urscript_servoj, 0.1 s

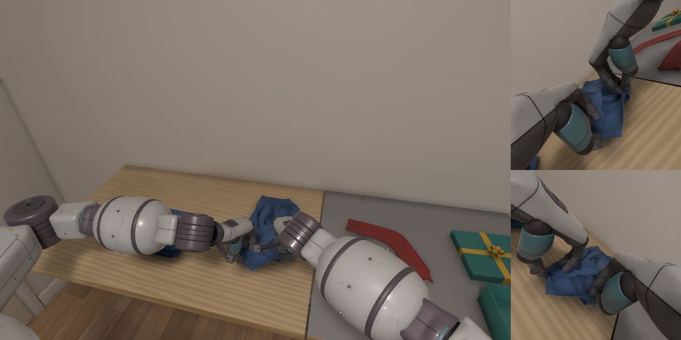R joints 130 50 -96 112 62 -53 46, 787 -107 59, 9 4 -100, 89 45 10, 0, tips 19 56 150, 31 67 154, 6 69 154. L joints 119 38 -84 119 41 -79 74, 751 7 47, 15 -3 -99, -98 16 -15, 33, tips 21 -32 154, 30 -85 155, 6 -85 155. Torso joints 270. Camera 226 -302 752, 75 37 -56, 42 -91 -4
servoj([2.2774, 0.8807, -1.6743, 1.9592, 1.0824, -0.9259, 0.7989]) # right
rq_move(255) # right
set_thumb([0.019, 0.056, 0.150]) # right
set_index([0.031, 0.067, 0.154]) # right
set_middle([0.006, 0.069, 0.154]) # right
servoj([2.0705, 0.6688, -1.4742, 2.0705, 0.7175, -1.3738, 1.2918]) # left
rq_move(185) # left
set_thumb([0.021, -0.032, 0.154]) # left
set_index([0.030, -0.085, 0.155]) # left
set_middle([0.006, -0.085, 0.155]) # left
set_torso([0.270])

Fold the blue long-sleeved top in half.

set_thumb([0.026, 0.083, 0.137]) # right
set_index([0.029, 0.044, 0.143]) # right
set_middle([0.007, 0.056, 0.148]) # right
servoj([2.0564, 0.6691, -1.4792, 2.0700, 0.7008, -1.3680, 1.2951]) # left
rq_move(168) # left
set_thumb([0.021, -0.028, 0.154]) # left
set_index([0.030, -0.088, 0.155]) # left
set_middle([0.006, -0.089, 0.155]) # left
